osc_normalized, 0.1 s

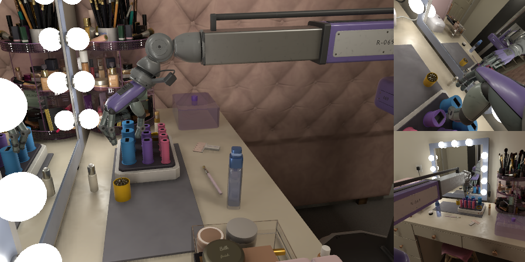R 889 15 125, -1 -1 -100, 93 36 -2, 48, tips 15 16 122, 24 79 123, 6 79 123, -9 30 74, -18 30 65. Camera 816 745 447, -13 -91 -40, -99 14 0

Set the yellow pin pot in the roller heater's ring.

[0.014, 0.111, -0.045, 0.006, 0.000, -0.042, -0.03, 0.000, 0.000, 0.000, 0.000, 0.000, 0.000, 0.000, 0.000, 0.000, 0.000, 0.002, 0.008, -0.005, 0.000, 0.008]
